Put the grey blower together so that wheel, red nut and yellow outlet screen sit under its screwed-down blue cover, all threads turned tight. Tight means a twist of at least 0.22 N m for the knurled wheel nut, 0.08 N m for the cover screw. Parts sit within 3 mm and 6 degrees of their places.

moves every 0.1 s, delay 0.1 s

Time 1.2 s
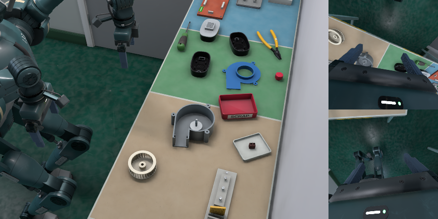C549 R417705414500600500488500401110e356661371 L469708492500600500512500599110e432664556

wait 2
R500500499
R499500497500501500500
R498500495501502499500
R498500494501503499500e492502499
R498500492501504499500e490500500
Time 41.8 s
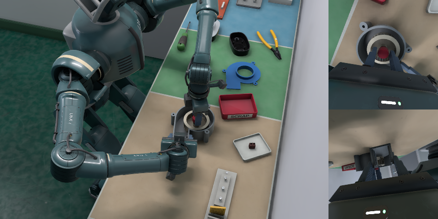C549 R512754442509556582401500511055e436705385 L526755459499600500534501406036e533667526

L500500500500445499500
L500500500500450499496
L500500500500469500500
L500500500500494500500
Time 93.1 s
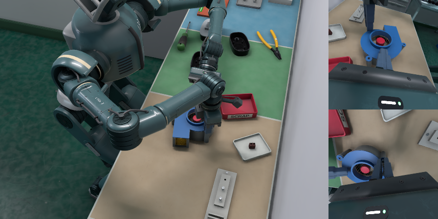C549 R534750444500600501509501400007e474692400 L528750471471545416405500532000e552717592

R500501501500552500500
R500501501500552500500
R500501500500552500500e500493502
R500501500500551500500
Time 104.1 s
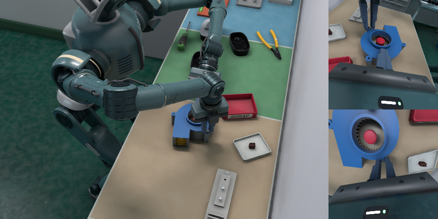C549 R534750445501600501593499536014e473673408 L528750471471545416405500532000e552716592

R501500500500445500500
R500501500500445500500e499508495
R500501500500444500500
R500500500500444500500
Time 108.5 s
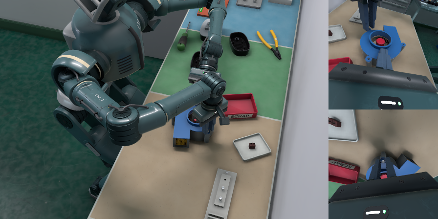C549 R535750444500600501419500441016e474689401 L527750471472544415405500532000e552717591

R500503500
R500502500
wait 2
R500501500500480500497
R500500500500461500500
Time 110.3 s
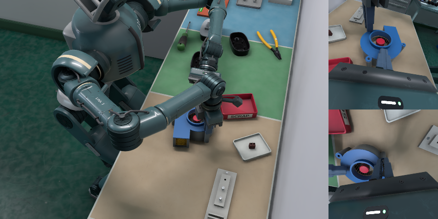C549 R535750444500600501506501400008e474692400 L527750471472544415405500532000e552717591

R500500500500552500500
R500500499500552500500
R500500499500552500500e500493502
R500500499500552500500
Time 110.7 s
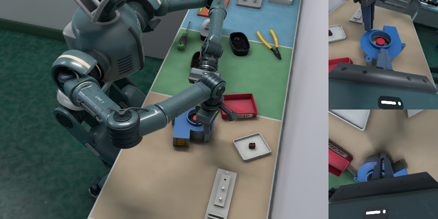C549 R535750444500600501433501425008e474690401 L527750471472544415405500532000e552717591

R500500499500552500500
R500500499500551500500e500491503
R500500499500552500500
R500500499500552500500
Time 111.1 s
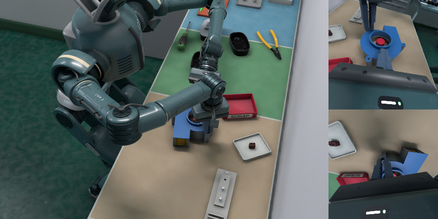C549 R535750444500600501400500493008e473687402 L527750471472544415405500532000e552717591

R500500499499552500500
R500500499499552500500
R500500499500551500500
R500500499500552499500e499490503
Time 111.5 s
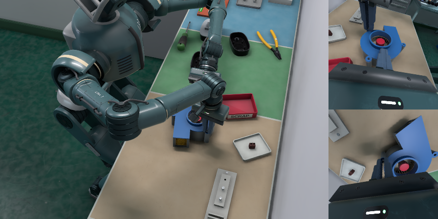C549 R535750444500600501418499558008e474685402 L527750471472544415405500532000e552717591

R500500499500552500500
R500500499500553500500
R500500499499552500500
R500500500499552500500e500489505
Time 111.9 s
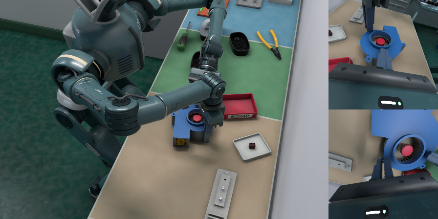C549 R535750444500600501483499598008e473682403 L527750471472544415405500532000e552717591

R500500500500552500500
R500500499500551500500
R500500499500551500500
R500500499499552500500e500488507
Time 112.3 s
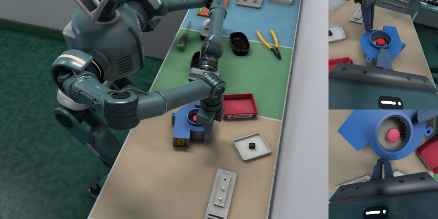C549 R535750444500600501564499577008e473677405 L527750471472544415405500532000e552717591

R500500500499552500500
R500500500500552500500
R500500499500552500500
R500500499500551500500e500487509
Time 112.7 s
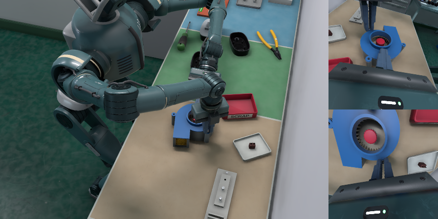C549 R535750444500600501598500518008e473674408 L527750471472544415405500532000e552717591

R500500499500552500500
R500500499500548500500
R500500499499530500500
R500500499499511500500
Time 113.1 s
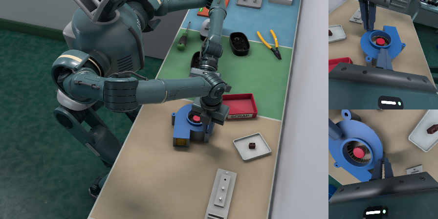C549 R535750445500600501581501441008e473668412 L527750471472544415405500532000e552717591

hold
hold
R500500499500498500506
R500500500500493500500
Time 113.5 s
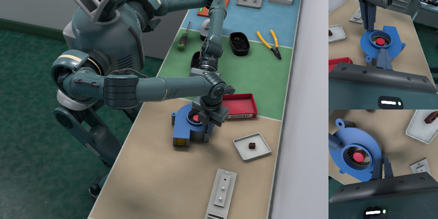C549 R535751445500600501578501438008e473668412 L527750471472544415405500532000e552717591

R500500500500475500500
R500500500500456500500
R500500500500448500500
R501500500500445500500
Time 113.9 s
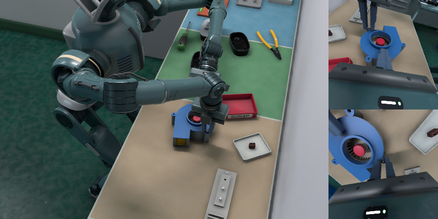C549 R535750444500600501598500479014e473672409 L527750471472544415405500532000e552717591

R501500500500445500500
R500500499500446501500e500509495
R500500500500445501500
R501500500500446500500
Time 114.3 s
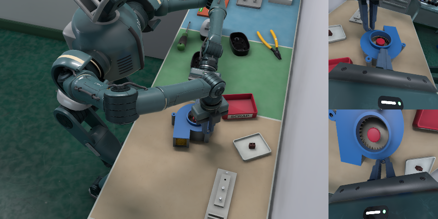C549 R535750444500600501588500548014e473675407 L527750471472544415405500532000e552717591

R500501499500446500500
R500501500500445500500
R500501500500445500500e501507497
R501500500500445500500
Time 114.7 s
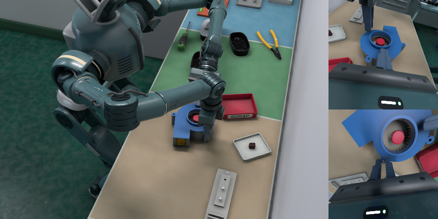C549 R535750444500600501525499597014e473680404 L527750471472544415405500532000e552717591

R501500500500446500500
R500501500500445501500
R500501500500445501500
R500500500500446500500e500505498
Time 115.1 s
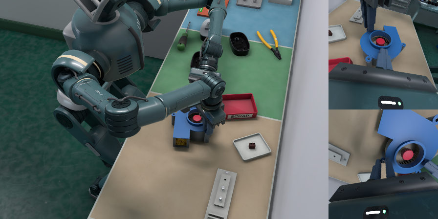C549 R535750444500600501437499578014e474685402 L527750471472544415405500532000e552717591

R500500499500446500500
R500500500500445500500
R501501500500446501500
R501500500500446501500
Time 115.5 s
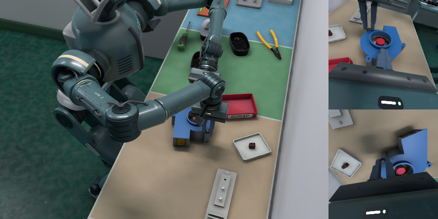C549 R535750444501600501402500518014e473687402 L527750471472544415405500532000e552717591

R500500500500446500500e500504499
R500500500500445500500
R500501500500445500500
R501501500500445501500
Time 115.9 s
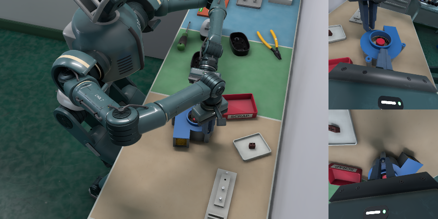C549 R535750444501600501426501432014e474690401 L527750471472544415405500532000e552717591

R500501500500446501500e501505499
R500501500500445500500
R500501499500445500500
R500501499500450500494
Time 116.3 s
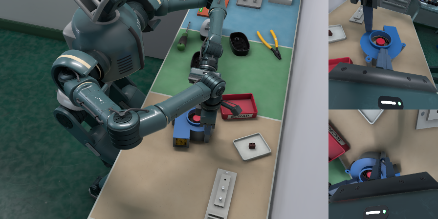C549 R535750444500600501489501401014e474692400 L527750471472544415405500532000e552717591

R501500500500469500500
R501500500500495500497
R501500500500521500500e501495502
R501500500500542500497
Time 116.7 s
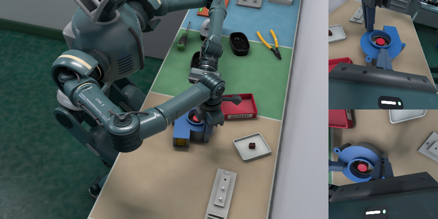C549 R535750444501600501529501404008e474693400 L527750471472544415405500532000e552717591

R501500500500551500500
R501500499500551500500e499493501
R501500499500551500500
R501500499500552500500
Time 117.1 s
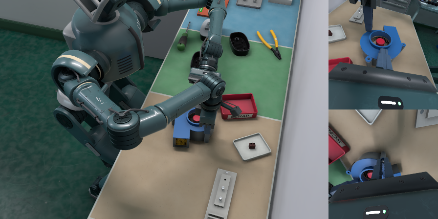C549 R535750444500600501458501409008e474691401 L527750471472544415405500532000e552717591

R500500499500553500500
R500500500500553500500e499492502
R500500500500553500500
R500500500500553500500
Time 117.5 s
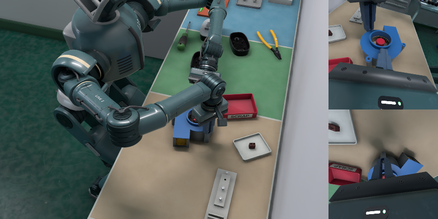C549 R535750444500600501406501465008e474688401 L527750471472544415405500532000e552717591

R500500500500553500500
R500500500499553500500e500491503
R500500500499552500500
R500500499500552500500
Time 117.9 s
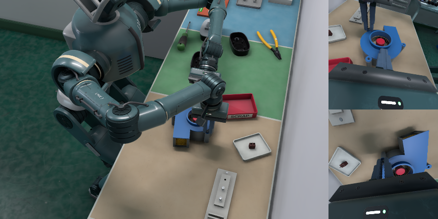C549 R535750444500600501405500532008e474686402 L527750471472544415405500532000e552717591

R500500499501553500500
R500500500500553500500e499491503
R501500500499552500500
R501500500500552499500
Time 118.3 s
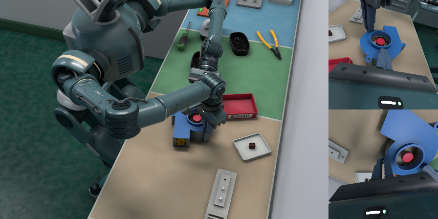C549 R535750444500600501465499594008e473682403 L527750471472544415405500532000e552717591

R500500500500553499500
R500500500500553500500e500489505
R500501500500552500500
R501500499500552500500
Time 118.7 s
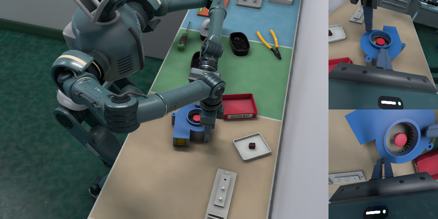C549 R535750444500600501540499592008e473679405 L527750471472544415405500532000e552717591

R500501499500553500500
R500501499499553500500
R500501500499552500500e501487508
R500501500500552500500
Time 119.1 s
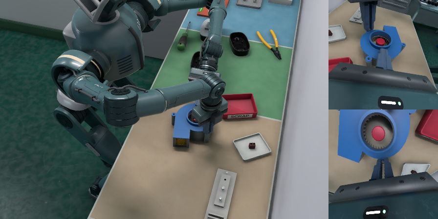C549 R535750444500600501593499537008e473674407 L527750471472544415405500532000e552717591

R500501500500553500500
R500501499500553500500
R500501500500553500500
R500501500500549500500e500487510
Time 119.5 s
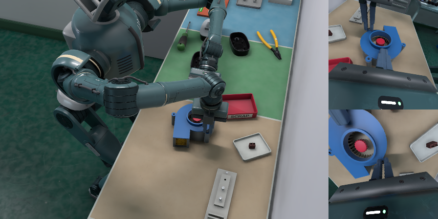C549 R535750444500600501595500470008e473671409 L527750471472544415405500532000e552717591

R500501500500531500500
R500501500500511500500
hold
R500501500500501500500
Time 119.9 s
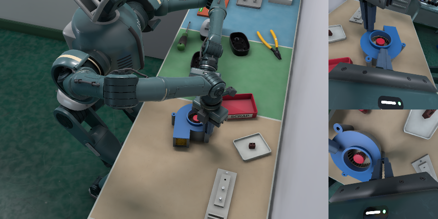C549 R535751445500600501572500431008e473668412 L527750471472544415405500532000e552717591

hold
hold
R500501500500499500506
R500501500500495500500
R500501500500478500500
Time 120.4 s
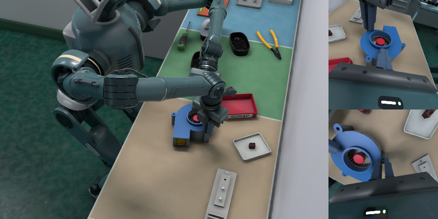C549 R535751445500600501574500432014e473668412 L527750471472544415405500532000e552717591

R501499500500460500500
R501499499500453501500
R501500499500452501500
R500500500500451500500
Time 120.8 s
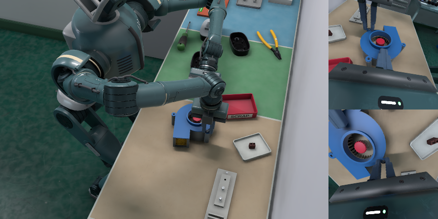C549 R535750444500600501600500491014e473672409 L527750471472544415405500532000e552717591

R500500500500451500500
R501500500500451500500
R501500499500451501500
R500500499500451501500e500507496
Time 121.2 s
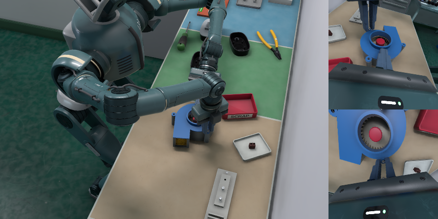C549 R535750444500600501585499553014e473676406 L527750471472544415405500532000e552717591

R500500500500451500500
R500501501500451500500
R500501500500451500500
R501501500500451500500
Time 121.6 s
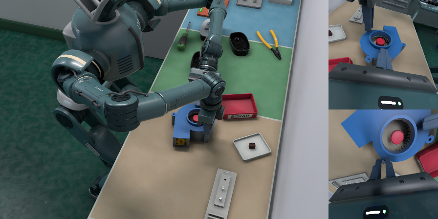C549 R535750444501600501518499598014e473681404 L527750471472544415405500532000e552717591

R500501500500451501500e500505498
R500501500500451501500
R501500500500454500494
R501500499500472500500
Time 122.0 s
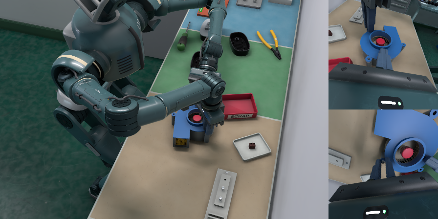C549 R535750444500600501456500590013e473683403 L527750471472544415405500532000e552717591

R500501499500495500497
R500501500500521500500
R500501500500540500500
R500501500500548500497e500491504
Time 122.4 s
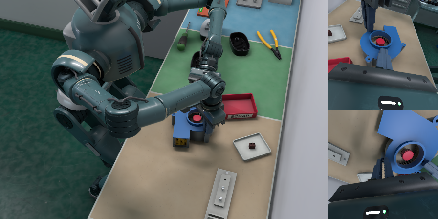C549 R535750444500600501462500592008e473684403 L527750471472544415405500532000e552717591

R500501500500549500500
R501501500500550500500
R501501500500550500500
R500501499500551500500e500490505
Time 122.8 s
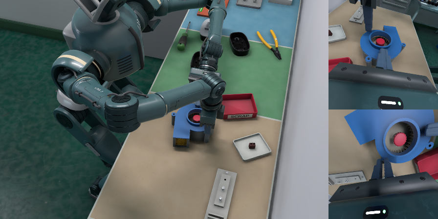C549 R535750444500600501533499594008e473680404 L527750471472544415405500532000e552717591

R500501499500550499500
R500501500500550500500
R500501499500551500500
R500501499500551500500
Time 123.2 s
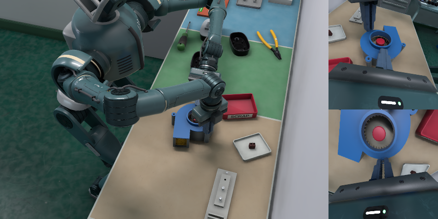C549 R535750444501600501593499538008e473676406 L527750471472544415405500532000e552717591

R500500499500550500500e501488508
R500500500500550500500
R500500500500549500500
R500500500500543500500
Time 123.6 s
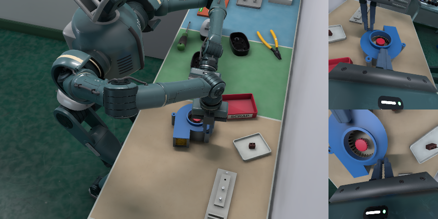C549 R535750445501600501594500466008e473671409 L527750471472544415405500532000e552717591

R500500500500536500500
R500500500500526500500
R500500500500517500500
R500500500500509500500
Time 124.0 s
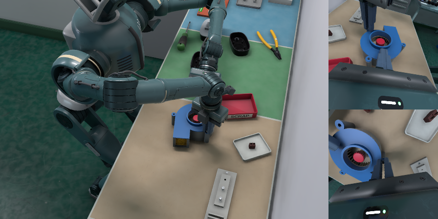C549 R535750445501600501573500432008e473668411 L527750471472544415405500532000e552717591

hold
hold
R500500500500499501500
R500500500500498501500
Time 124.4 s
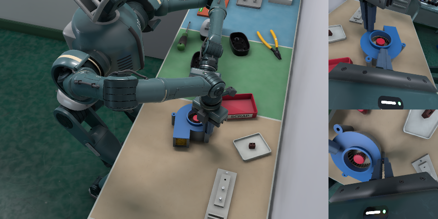C549 R535750445501600501572500430008e473668412 L527750471472544415405500532000e552717591

R500500500500498500500
hold
hold
R500500500500501500500
R500500500500502500500
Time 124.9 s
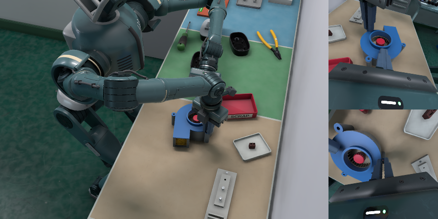C549 R535750445500600501573500431008e473668412 L527750471472544415405500532000e552717591

R500500500500502500500
hold
hold
R500500500500501500506
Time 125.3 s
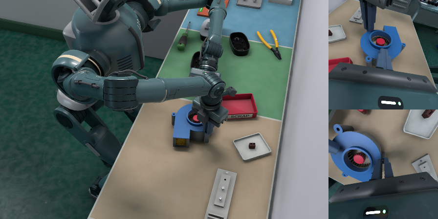C549 R535750445501600501572500430008e473668412 L527750471472544415405500532000e552717591

hold
hold
hold
R501498499500499500500
R501493498500498500500
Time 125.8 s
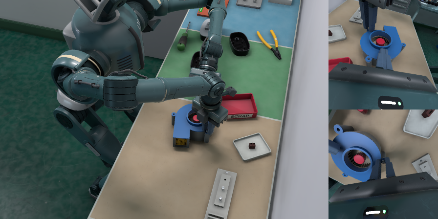C549 R535750445500600501571500430014e473668412 L527750471472544415405500532000e552717591

R502489492500492500506
R503488483500480501500
R505491473500467501500
R507495464500456501500
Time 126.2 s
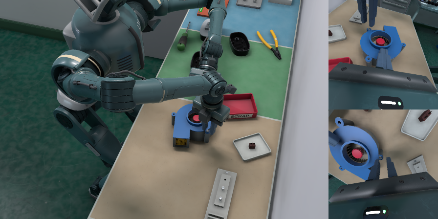C549 R536746440500600501585500447020e470670408 L527750471472544415405500532000e552717591

R507499458500450501500
R507501456500448501500e493516486
R507501457500448500500e495514489
R508500457499447500500
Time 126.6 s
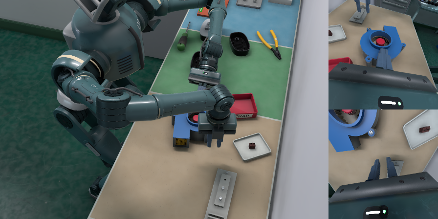C549 R539745421500600501599500517020e468677402 L527750471472544415405500532000e552717591

R508501457499447501500
R508504457500447501500
R507508461500452501500
R506512466499458500500
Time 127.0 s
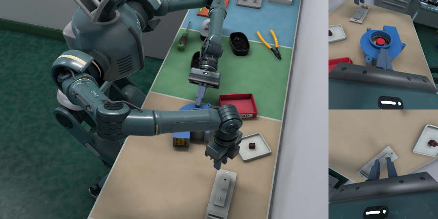C549 R542746405500600500565500576020e468683399 L527750471472544415405500532000e552717591

R505512477499471500500
R503509487500484500500
R501505496500494500500
hold
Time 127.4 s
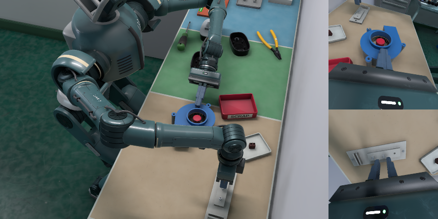C549 R543750394500600500525500597020e469689398 L527750471472544415405500532000e552717591

hold
R501500500500500500500
hold
hold
R500512501501500500500
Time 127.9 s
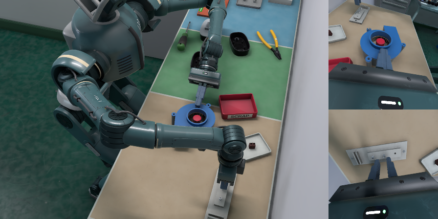C549 R543750394500600500524500597020e469689398 L527750471472544415405500532000e552717591

R500521502502500499500
R500518501
R500510500
R500506500
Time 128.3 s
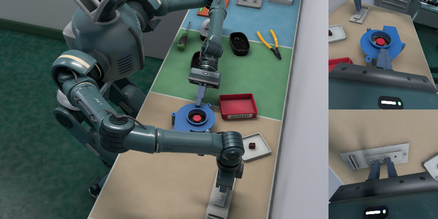C549 R543757394501600501524498597020e469692397 L527750471472544415405500532000e552717591

R500505500
hold
hold
R501501500500500500492
